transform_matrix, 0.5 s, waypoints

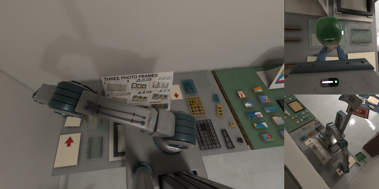R 265 502 81, -19 -48 -85, -97 -5 25, 35. Base. Head -6 62. Camera -12 144 796, 47 -5 -88, -10 -99 0
matrix: 0.162 -0.968 -0.191 0.265 -0.874 -0.050 -0.483 0.502 0.458 0.245 -0.854 0.081; gripper: 0.035
base: 0.000 0.000 0.000
head: -0.103 1.083

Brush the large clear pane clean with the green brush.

matrix: 0.160 -0.969 -0.189 0.272 -0.841 -0.034 -0.540 0.448 0.517 0.246 -0.820 0.109; gripper: 0.025
head: -0.111 1.079
